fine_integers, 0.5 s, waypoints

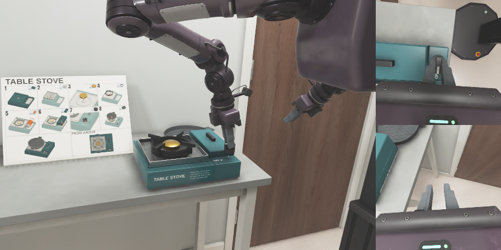R 397 -114 157, 61 20 -77, 32 -95 0, 22. L 334 153 117, -1 -24 -97, -100 1 1, 11. Base. Camera -448 586 476, 89 -33 -33, -34 -94 4
39662,-11397,15745,-28152,-4616,-10257,2160,33402,15305,11733,20733,-20993,2507,1081,0,0,0

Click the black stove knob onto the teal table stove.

39656,-11383,15750,-28154,-4616,-10259,2160,33436,15284,8627,20754,-21227,2476,30,12,-3,0
